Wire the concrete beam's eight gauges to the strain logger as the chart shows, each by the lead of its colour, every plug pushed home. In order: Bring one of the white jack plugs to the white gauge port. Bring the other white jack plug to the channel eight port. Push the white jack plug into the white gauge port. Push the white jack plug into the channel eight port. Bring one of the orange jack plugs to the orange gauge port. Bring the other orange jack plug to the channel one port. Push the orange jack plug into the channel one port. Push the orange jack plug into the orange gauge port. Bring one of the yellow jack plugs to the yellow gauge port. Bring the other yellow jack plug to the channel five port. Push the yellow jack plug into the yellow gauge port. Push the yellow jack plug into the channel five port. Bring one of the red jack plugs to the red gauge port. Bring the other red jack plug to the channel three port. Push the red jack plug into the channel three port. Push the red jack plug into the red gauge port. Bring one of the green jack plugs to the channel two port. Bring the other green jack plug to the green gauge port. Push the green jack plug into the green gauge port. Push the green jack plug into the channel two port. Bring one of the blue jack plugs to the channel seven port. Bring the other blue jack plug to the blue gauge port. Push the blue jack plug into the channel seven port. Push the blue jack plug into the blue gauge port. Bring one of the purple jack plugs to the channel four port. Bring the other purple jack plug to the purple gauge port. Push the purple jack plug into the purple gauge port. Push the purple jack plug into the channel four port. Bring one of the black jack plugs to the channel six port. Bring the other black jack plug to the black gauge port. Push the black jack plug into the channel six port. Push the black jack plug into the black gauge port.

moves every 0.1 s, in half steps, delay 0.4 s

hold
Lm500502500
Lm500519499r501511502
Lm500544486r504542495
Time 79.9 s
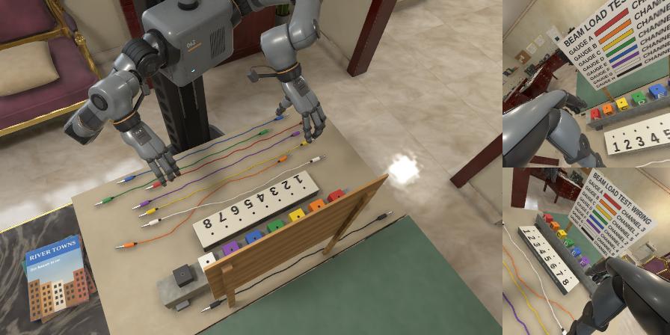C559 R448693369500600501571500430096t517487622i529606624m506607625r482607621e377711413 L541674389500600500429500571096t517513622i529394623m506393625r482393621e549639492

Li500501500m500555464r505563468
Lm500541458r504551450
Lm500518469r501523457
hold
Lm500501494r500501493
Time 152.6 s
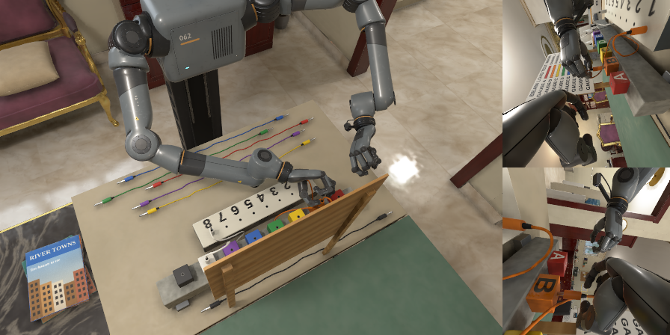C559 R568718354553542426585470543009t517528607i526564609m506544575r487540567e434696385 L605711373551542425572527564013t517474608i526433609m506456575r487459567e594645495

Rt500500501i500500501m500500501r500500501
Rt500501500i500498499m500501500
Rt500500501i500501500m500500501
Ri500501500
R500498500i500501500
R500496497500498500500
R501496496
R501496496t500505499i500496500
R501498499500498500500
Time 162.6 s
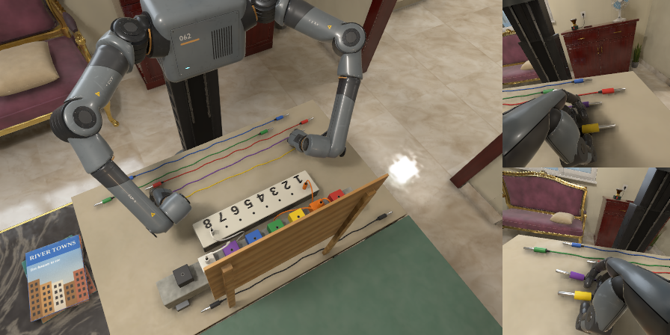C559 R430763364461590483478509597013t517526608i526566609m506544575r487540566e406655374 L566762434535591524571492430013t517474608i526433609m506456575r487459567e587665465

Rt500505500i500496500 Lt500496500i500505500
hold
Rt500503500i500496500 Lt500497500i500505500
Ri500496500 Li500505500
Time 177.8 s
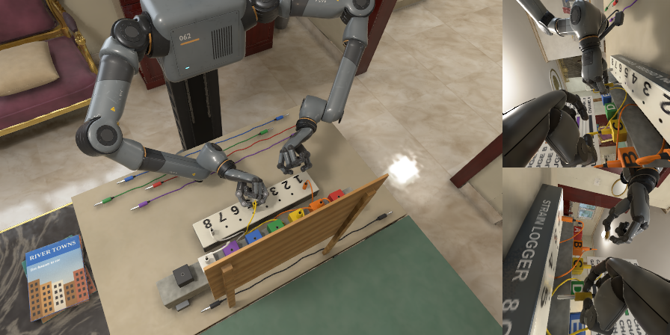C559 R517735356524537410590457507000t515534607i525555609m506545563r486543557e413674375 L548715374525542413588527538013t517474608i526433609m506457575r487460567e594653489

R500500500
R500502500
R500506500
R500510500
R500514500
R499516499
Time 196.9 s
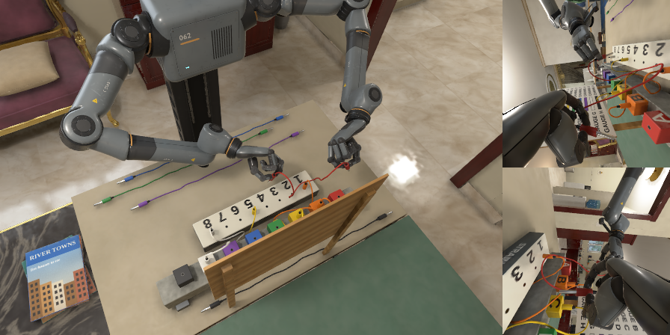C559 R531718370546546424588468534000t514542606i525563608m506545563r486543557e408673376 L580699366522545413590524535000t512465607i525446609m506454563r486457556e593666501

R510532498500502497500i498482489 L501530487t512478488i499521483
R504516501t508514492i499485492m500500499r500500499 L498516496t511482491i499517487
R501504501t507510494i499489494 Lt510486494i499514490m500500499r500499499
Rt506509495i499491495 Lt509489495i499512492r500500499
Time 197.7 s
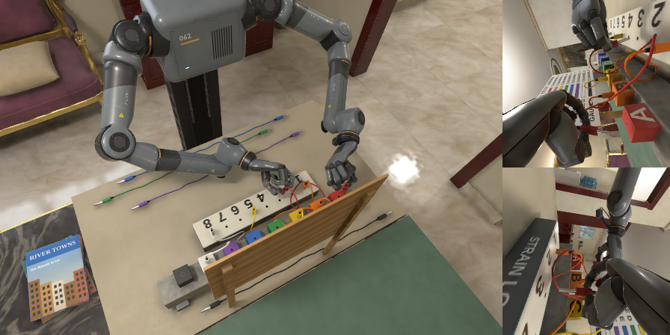C559 R539732368541540418589461525000t516541607i525563608m506545562r486543556e418685379 L582712359533539414584529545000t515467608i525446609m506454562r486456555e587687498

hold
hold
hold
hold
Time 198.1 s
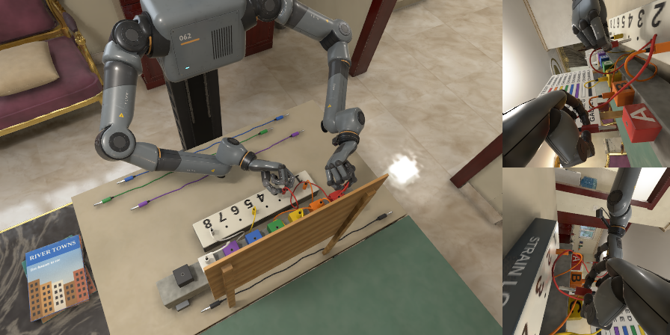C559 R539732368541540418589461525000t516541607i525563608m506545563r486543556e418685379 L582712359533539414584529545001t517468608i525446609m506454563r486456556e587687498

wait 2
L500500500
hold
R499500499499500501500 L500500500499500501500
R499504499496500502500 L500502500t503487494i499512492r500501500
R497506500495500503500 L500506500497500500500
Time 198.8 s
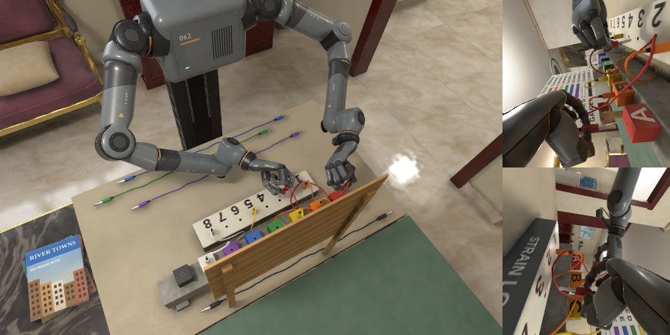C559 R539732368541540418589461525000t516541607i525563608m506545563r486543556e418685379 L582712359533539414584529545002t517468608i525446609m506454563r486456556e587687498

R496510499492500506500 L499512501496500502500
R494510498491498508500t504511494i499490495r500500501 L499512501495500503500
R496508499493498507500 L499508499
R497506497496500504500 L499506499497500500500
L497504500497500500500
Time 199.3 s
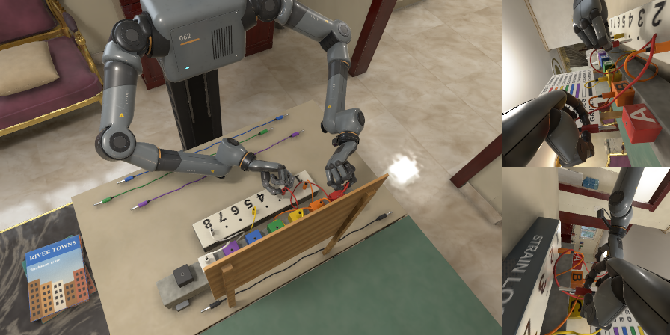C559 R538733368540538416589464526000t516541607i525563608m506545563r486543556e418685379 L582713359532538413584531545001t516468608i525446609m506454563r486457556e586689499

hold
hold
L499500499499500501500
R500502500 L500502497499500504500
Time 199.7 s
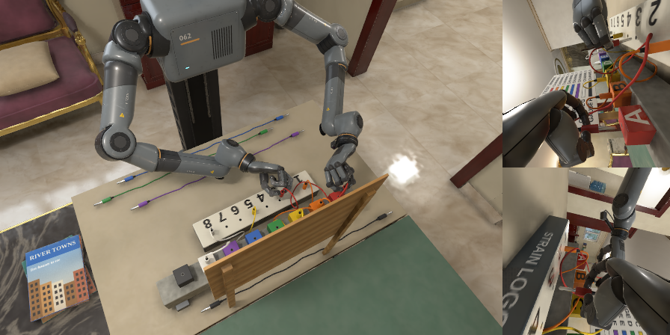C559 R538735367539535415591469528000t516541607i525563608m506545563r486543556e418685379 L582715359532536412584533544001t516468608i525446609m506454563r486457556e585691498

R499508499500500503500t503510495i499491495 L500506497499500504500
R499512499 L498510496497500503500
R499514501 L497516497
R497518503 L499518499
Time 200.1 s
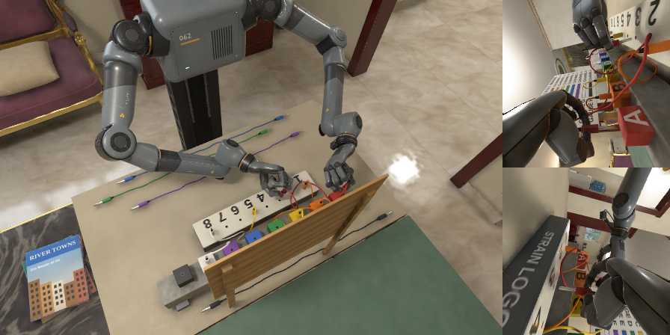C559 R538735367539535415591469528000t516541607i525563608m506545563r486543557e418685379 L582715359531535412583534544001t516468608i525446609m506454563r486457556e584692498

R497518503501500499500e506504502 L500520503501500501500
R499518504501500496500 L500526503t504485493i499514490
R501518501502498494500t504512493i499488494 L503532503t505483492i499516489
R500522500504498496500t504511493i499489494 L504536501500500503500t507481491i499518487
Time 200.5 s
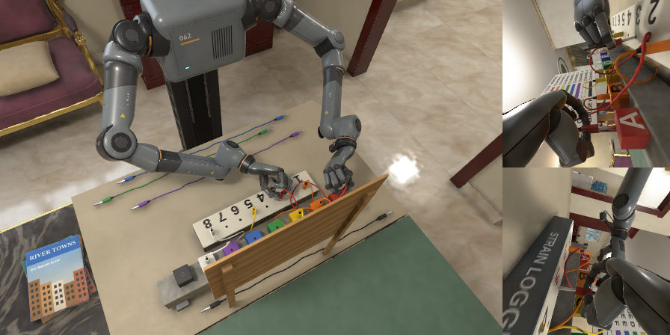C559 R537738367538536415591470529000t516541607i525563609m506545563r486543557e419687379 L581717358531535411583537543001t516468608i525446609m506454563r486457556e583694498

R500522497504500496500t504512493i499488493 L507538498t507479490i498520486
R501522496503500497500t505514492i499486492 L510538498503498503500t508478488i498521484
Rt506516490i499484490 L510536498t509478487i498523482
R503514497501500501500t507518489i499481489 Lt511479488
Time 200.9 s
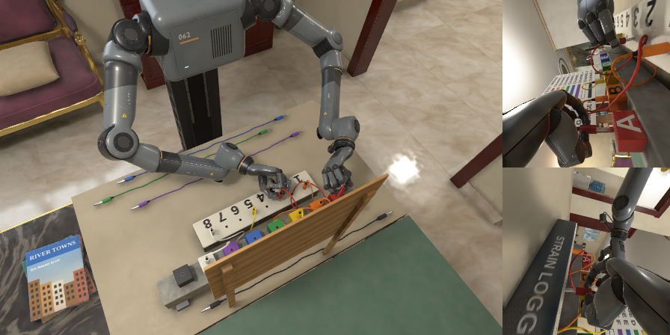C559 R537740368540535415590466529000t515541607i525563609m506545563r486543557e420688380 L580718359530534411583538542000t513466606i525446609m506454563r486457556e582695497

Rt507519487i498479487
Rt507520486i498478486
hold
Rt508520486
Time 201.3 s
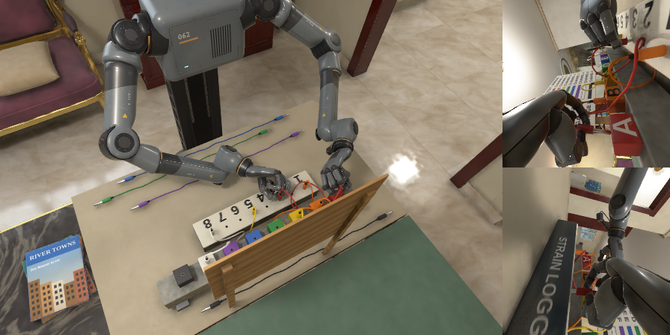C559 R537742368541535416589463528000t515542606i525564609m506545563r486543557e420689381 L580719358529533410582539541000t509462605i525445609m506454563r486457556e582697497

L514522499
L514514499
L514500499
L511488499
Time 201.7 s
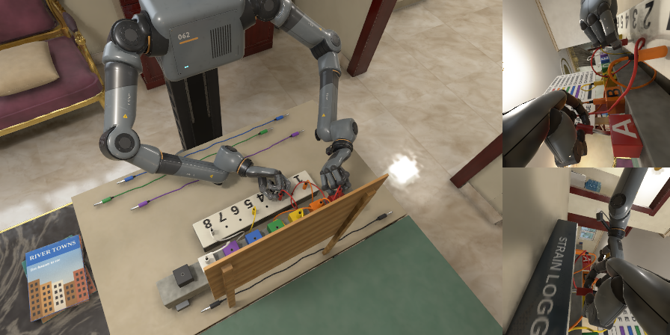C559 R537742368541535416589463528000t514543606i525564609m506545563r486543557e420689381 L579719358529533410582539541000t509462605i525445609m506454563r486457556e581697497

L504478498t512481489i498522483
L500478500t512484493i499519487m500500499r500499499
Lt512488495i499515490m500500498
Lt511490497i499513492m500500499
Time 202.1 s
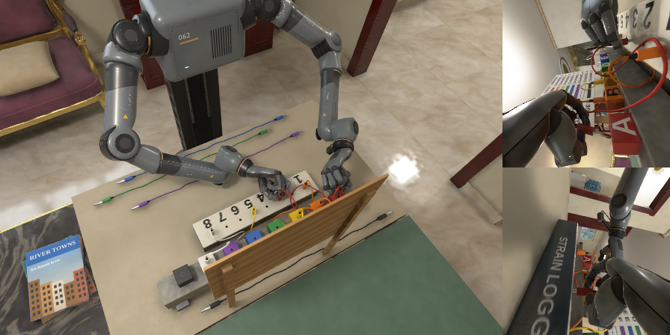C559 R537742368541535416589463528000t514543606i525563608m506545563r486543557e420689381 L581719359530535411582539543000t508462605i524447609m506454563r486457556e583695498

hold
Li499513491m500500501r500500501
hold
hold
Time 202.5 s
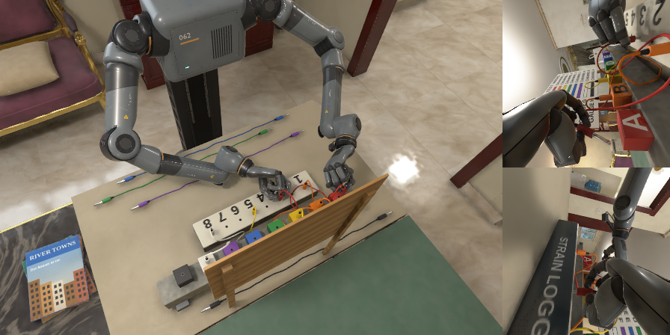C559 R537742368541535416589463528000t514542606i525563608m506545563r486543557e420689381 L581716359530535411582539543000t507462606i524448610m506454562r486456555e583694498

L500500497
hold
L500502497
hold
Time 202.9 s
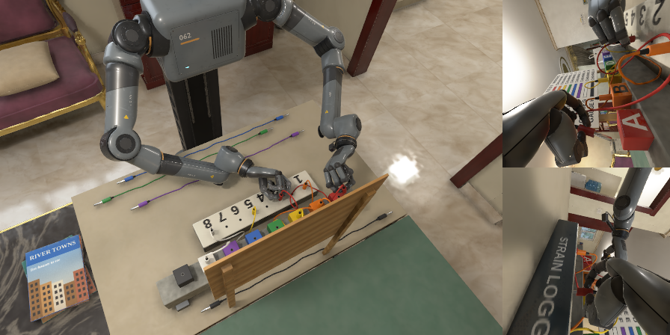C559 R538742368541535416589463528000t514542606i525563608m506545563r486543557e420689381 L581716359530535411582539543000t508464607i524447611m506454562r486456556e583694498

hold
hold
L500500500500500503500
L500500500499500507500
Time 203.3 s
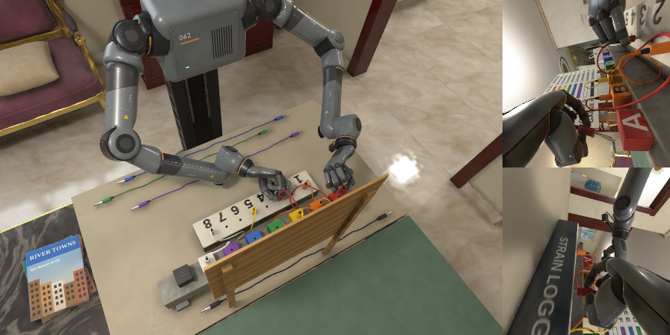C559 R538742368541535416589463528000t514542606i525563608m506545563r486543557e420689381 L581716358530535411582539543000t508464607i524447611m506454563r486456556e583694498

L501502499497500513500
L501502499494500519500
L500502500494500522500
L500502500494500519500e499504499
L501502499494500519500
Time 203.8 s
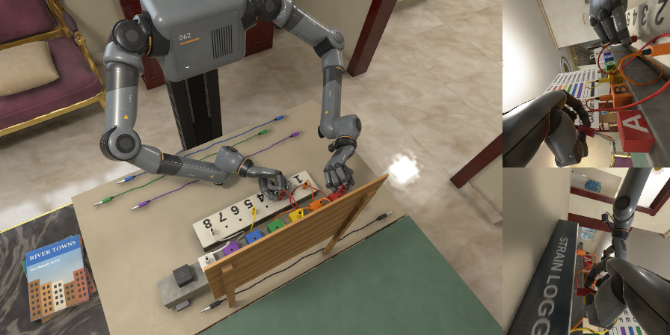C559 R537742368541535416589463528000t514542606i525563608m506545563r486543557e420689381 L581716358529535411580542542000t508464607i524447611m506454563r486456556e583695498

L501500499494502519500
L501502499495500514500
L500502500496500510500
hold
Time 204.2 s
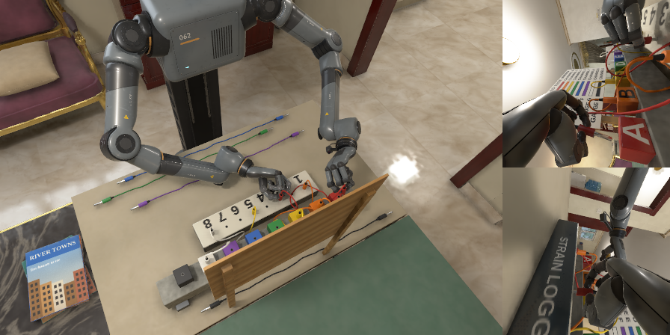C559 R537742368541535416589463528000t514542606i525563608m506545563r486543557e420690381 L581716358523535409573555540000t508464607i524447611m506454563r486456556e582696498

hold
L501500499
hold
L501500499501500501500
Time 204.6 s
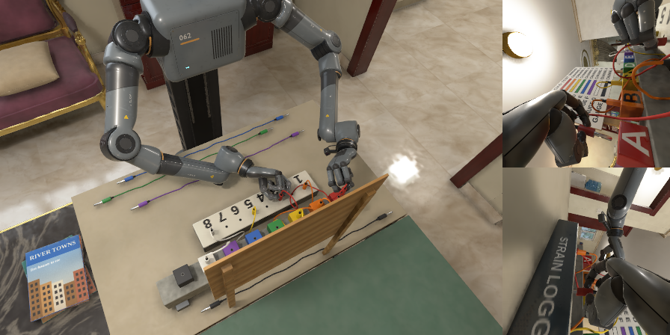C559 R537742368541535416589463528000t514542606i525563608m506545563r486543557e420690381 L581716358519534408567564538000t508464607i524447611m506454563r486456556e581697498

hold
Rt505511494i499488494
Rt500501500i500499500
R497506500t500499500i500501500
Rt500498500i500502500
Rt500497500i500502500
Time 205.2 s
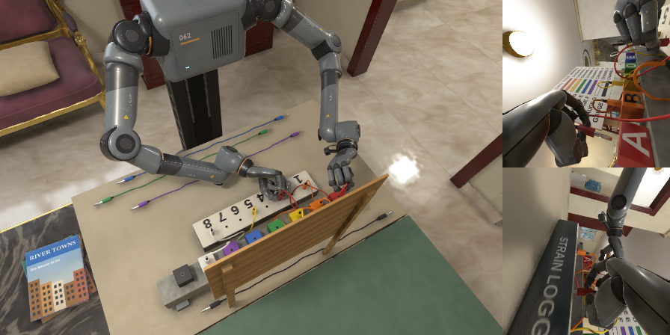C559 R537742368541535416589463528000t514542606i525563608m506545563r486543557e420690381 L581716358519535408567564538000t508464607i524447611m506454563r486456556e581697498

Rt500497500i500502500
Rt500497500i500503500
hold
Rt501497500i500501500m500500502r500499502
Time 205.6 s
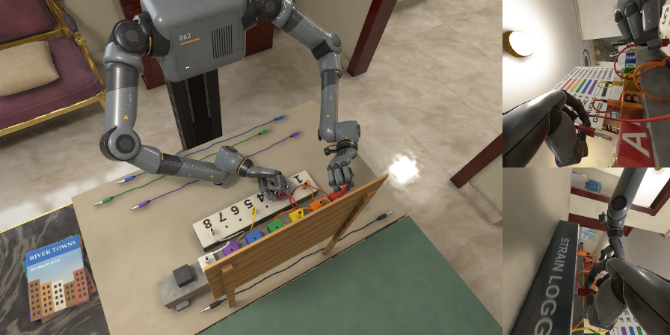C559 R537743368541535416589463528000t513541607i526565609m506545563r486543557e420690381 L581716358519535408567564538000t508464607i524447611m506454563r486456556e581697498

Rt502493501i500498500m500499506r500499505
Rt503493501i500497500m500500506r500499505
R500498500i500496500m500500506r500499505
R500494500i500496500m500500505r500499505
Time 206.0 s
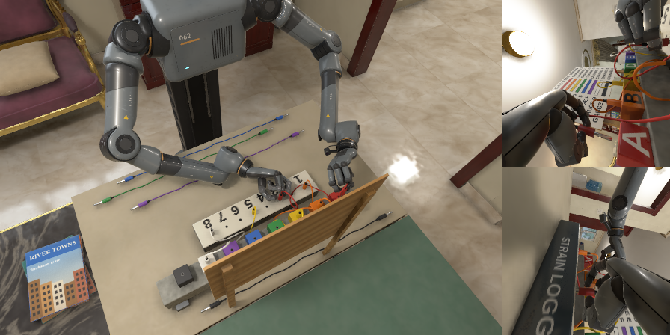C559 R537743368541535416589464528003t514537607i526568609m506545564r486543557e420690381 L581716358519535408567564538000t508464607i524447611m506454563r486456556e581697498

R501490499500498503500m500499504r500499504
R504482498502496507500
R508474497505496510500i500498500
R510474498505496510500t501504500i500499500m500500502r500500501
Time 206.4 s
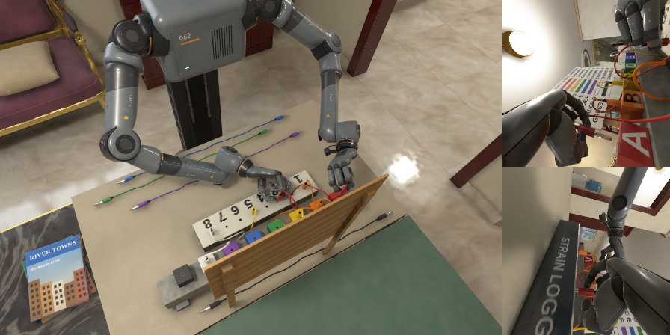C559 R537743368541535416589464528008t516531607i526565609m506545570r487541563e420690381 L581716358519535408567564538000t508464607i524447611m506454563r486456556e581697498

R507482501505496507500i500501500
R503490500503498505500
Rt500502500
Rt500502500
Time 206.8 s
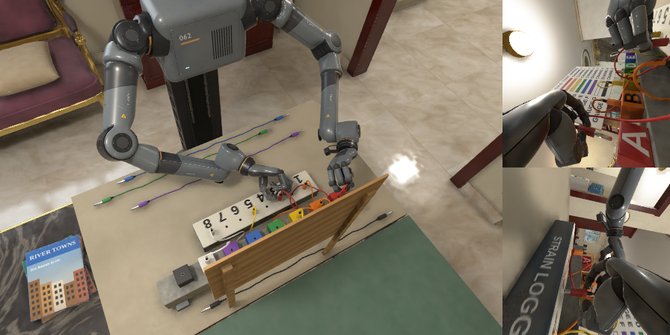C559 R539739367541539418590468530006t516530608i525563609m506544574r487541566e419687379 L581716358519535408567564538000t508464607i524447611m506454563r486456556e581697498

Rt500503500
hold
R500502500t500503500
R500506500
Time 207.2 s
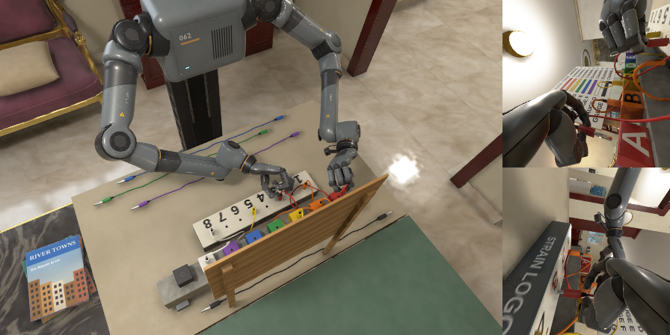C559 R539737367541542419591471530002t517535608i525564609m506544575r487541567e419684378 L581716358519535408567564538000t508464607i524447611m506454563r486456556e581697498

R500510500t500498500
R500514500t501500499i500497499m500500499r500500499e506502500
R500518500t501503498i500495498m500500497r500500497e507502501
R500520500t501505497i499494497 L500500500
R500524500i500496498m500500497r500500497
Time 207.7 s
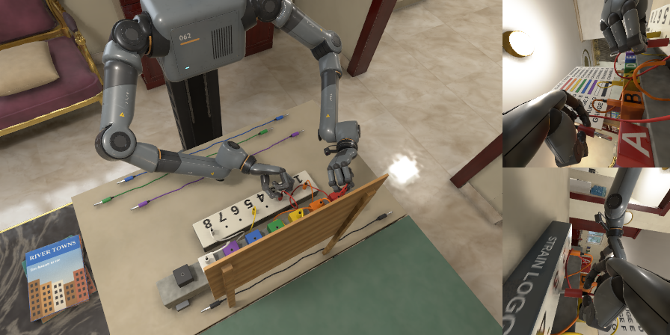C559 R539738367541542419591470530000t517537608i525564609m506544575r487541567e419685378 L581716358519535408567564538000t508464607i524447611m506454563r486456556e581697498

R500526500m500500497r500500497
R503522500m500500497r500500497
Rm500500497r500500497
R500510500m500500497r500500497
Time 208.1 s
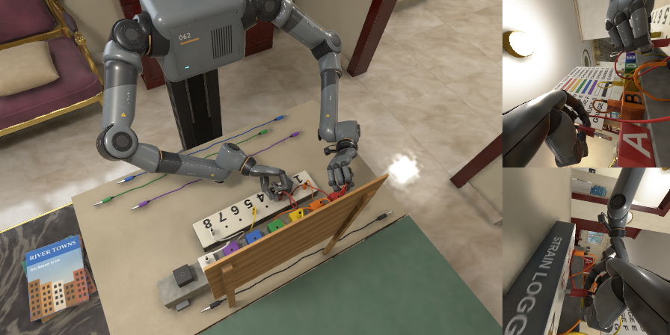C559 R539740367541542419591470530000t515538606i525561607m506544572r487541564e420685379 L581716358519535408567564538000t508464607i524447611m506454563r486456556e581697498

Rm500500497
Rm500500497r500501497
Rm500500497
Rt503504499i500497499m500500499r500500499
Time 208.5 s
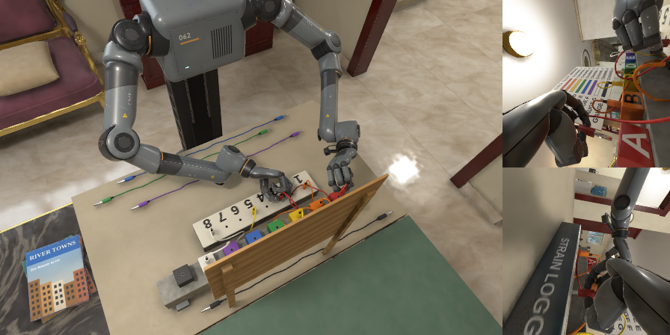C559 R539743367541542419591470530000t515537606i525560607m506544569r487541561e420687379 L581716358519535408567564538000t508464607i524447611m506454563r486456556e581697498

Rt503499500i500499500m500500504r500499504
R501504501t502495501i500502501m500501507r500500506
Rt502493501i500503501m500501507r500500507
Rt501494501i500503502m500500506r500500507
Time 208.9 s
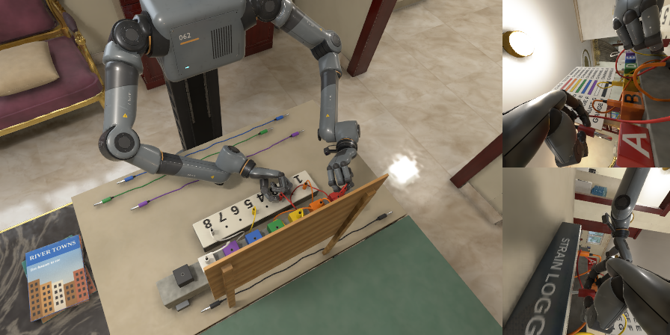C559 R539743367541542419591470530000t515537606i525560607m506544565r487542557e420687379 L581716358519535408567564538000t508464607i524447611m506454563r486456556e581697498

Ri500501501m500499504r500499506
Rt500499500m500499504
Rm500500503
R501494496
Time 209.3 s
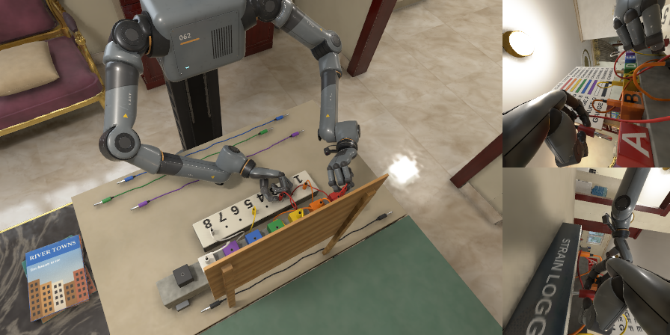C559 R539744368541542419591470530006t517531607i525563608m506545572r487541564e421687379 L581716358519535408567564538000t508464607i524447611m506454563r486456556e581697498

R501486496500498500500
R501478499
R500472500500498500500r500500499
R500476500t500504500i500495500m500500499r500500498
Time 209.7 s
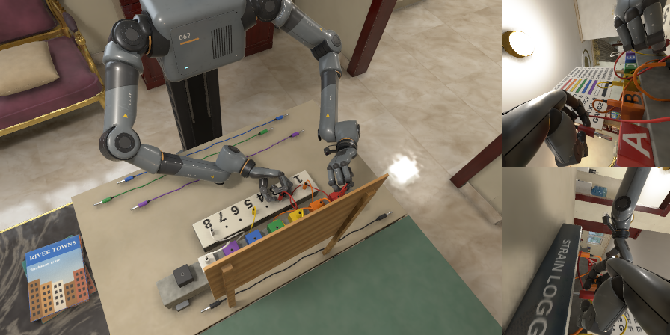C559 R539744368541542419591470530008t517529607i525563609m506543575r487540569e420687379 L581716358519535408567564538000t508464607i524447611m506454563r486456556e581697498

R500486500m500500499
R499494501t500504500i500495500
Rt500503500i500495499
Ri500495500
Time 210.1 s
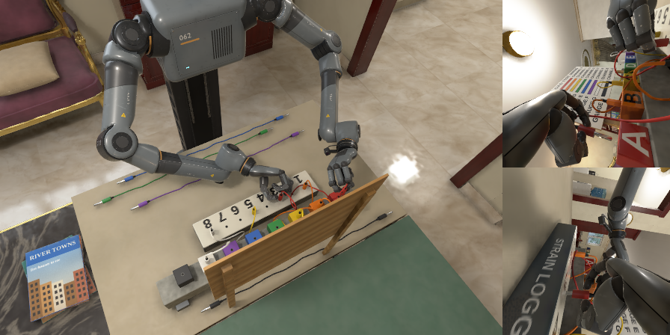C559 R539740368542542420590470532008t517529607i525563609m506544576r487540569e419685379 L581716358519535408567564538000t508464607i524447611m506454563r486456556e581697498

R500500500t500503500i500495500
R500502500t500503500i500501500
R500506500t500501500i500501499
R500512500i500496498m500500499r500500499
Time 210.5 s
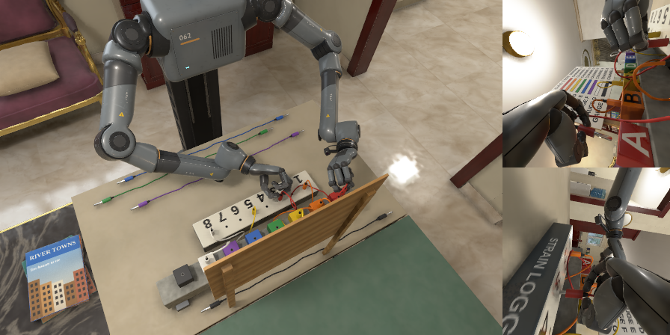C559 R539738368542542420590470532000t517534607i525556609m506544575r487540567e418684378 L581716358519535408567564538000t508464607i524447611m506454563r486456556e581697498

R500518500t501502498i500493497m500500497r500500497e507504501
R499526499t501504498i499492497e507506501
R497532497t502505498m500500497r500500497
R496536499t503505498m500500497r500500497
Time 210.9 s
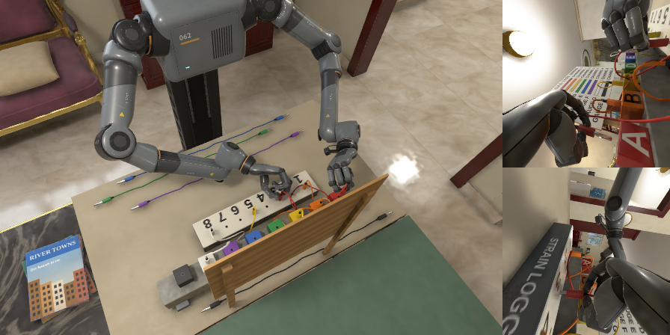C559 R539738368542542420590470532000t517536608i525556609m506544575r487540567e419684378 L581716358519535408567564538000t508464607i524447611m506454563r486456556e581697498

R497528497m500500497r500500497
R497522497m500500497r500500497
hold
Rm500500497r500500497
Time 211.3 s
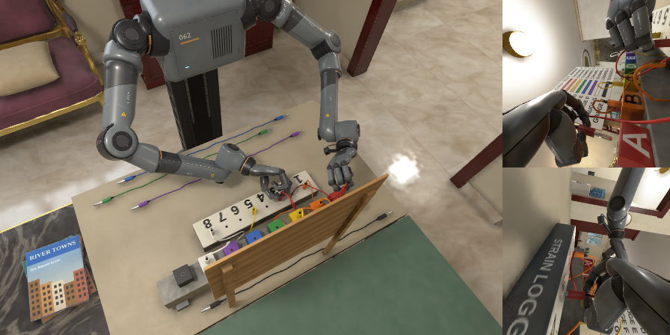C559 R539741368542542420590470532000t516535607i525554609m506544572r487540563e420686379 L581716359519535408567564538000t508464607i524447611m506454563r486456556e581697498

hold
Rm500500497r500501498
hold
R494518498
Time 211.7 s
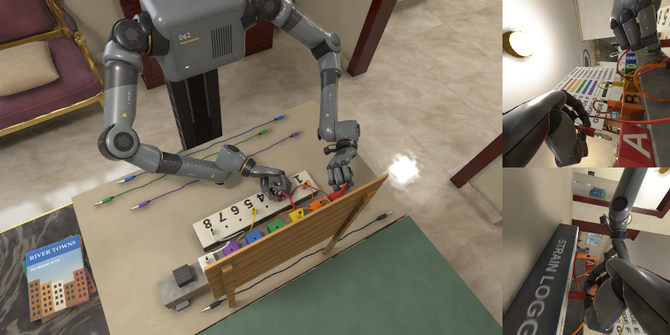C559 R540742368543541419590469532000t515535607i525554609m506544568r487540560e420686379 L581716359519535408567564538000t508464607i524447611m506454563r486456556e581697498

R494512498m500501498r500501499
R497508497
R497504497t503504498i500495497m500501500r500501500
R496500499t502499500i500502499m500499505r500499504
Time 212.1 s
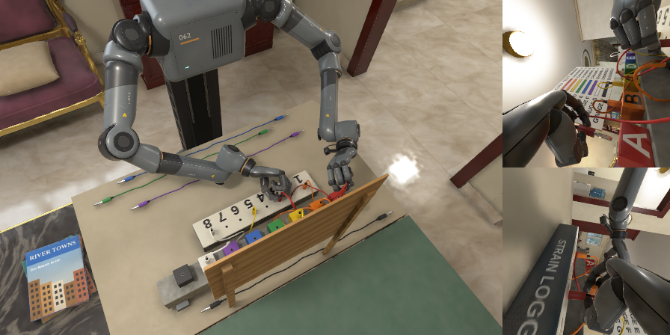C559 R540742368543541420590470532000t515535607i525554609m506544565r487541558e420686379 L581716359519535408567564538000t508464607i524447611m506454563r486456556e581697498

R496498502t501493500i501510500m500499509r500497507
R493494507t501491501i501512500m500501507r500498507
R491486510t501491501m500500506r500500506
R492476509t500496500m500500504
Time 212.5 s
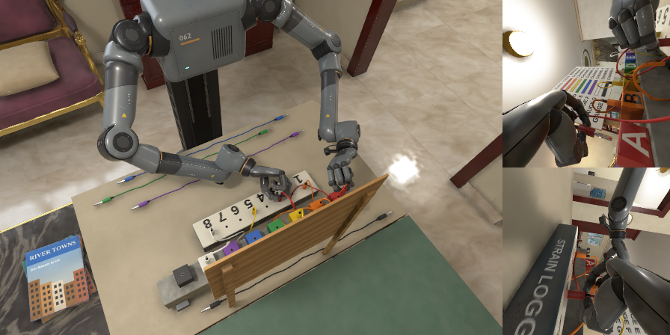C559 R539742368542542420590470532000t516535607i525554609m506545564r487542557e420686379 L581716358519535408567564538000t508464607i524447611m506454563r486456556e581697498

R494462500499502501500t500499500e491478492
R498448487499506501500e494470489
R502440467499508501500e495466488
R510432450499508501500e499462486
